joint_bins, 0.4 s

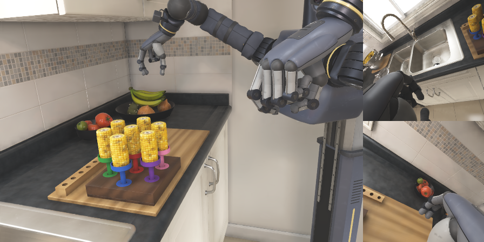R joints 128 35 -106 104 -94 101 -75, 529 -185 305, 0 0 -100, 73 -68 0, 52, tips 15 13 124, 24 80 125, 6 81 126, -10 40 66, -21 39 60. L joints 115 89 -81 108 94 -85 11, 440 440 307, 0 0 -100, -99 17 0, 6, tips 17 -32 106, 18 -63 108, 7 -43 74, -10 -40 66, -22 -39 60. Torso joints 732. Base. Camera 684 791 437, -23 -92 -31, -96 26 -6

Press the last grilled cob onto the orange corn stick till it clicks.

done
